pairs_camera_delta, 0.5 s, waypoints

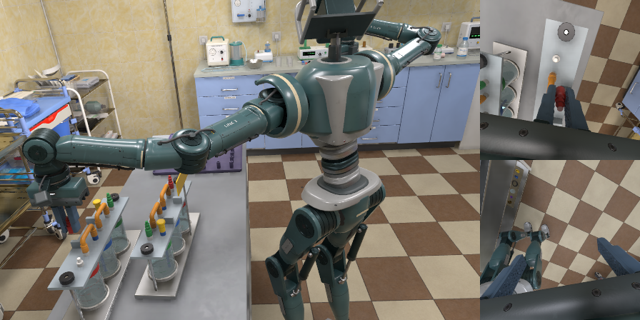R 444 -372 1512, 6 89 46, 79 -32 52, 110. L -395 155 826, 5 88 47, -100 3 5, 15. Base. Camera 731, -5 -89 -46

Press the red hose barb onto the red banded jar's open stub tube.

R: position x=+0 y=+0 z=+2 rotation rx=-0.1 ry=+0.0 rz=+0.1 | L: position x=+1 y=-2 z=+2 rotation rx=-0.4 ry=+0.5 rz=-0.7 grip=-14 | base forward=-11 left=+6 turn_left=+2.0
